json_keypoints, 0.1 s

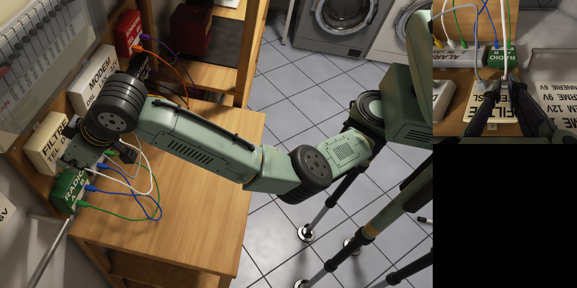R 877 336 321, 57 0 -82, 0 100 0, 14. Base. Camera 540 638 873, 9 -60 -79, -97 -22 6
{"arm": {"points": [808.3, 335.8, 418.9, 877.1, 319.2, 320.5, 876.9, 353.0, 320.5]}, "base": [0.0, 0.0, 0.000]}

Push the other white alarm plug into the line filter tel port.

{"arm": {"points": [814.5, 335.7, 417.2, 883.4, 326.2, 318.9, 883.3, 346.2, 318.9]}}
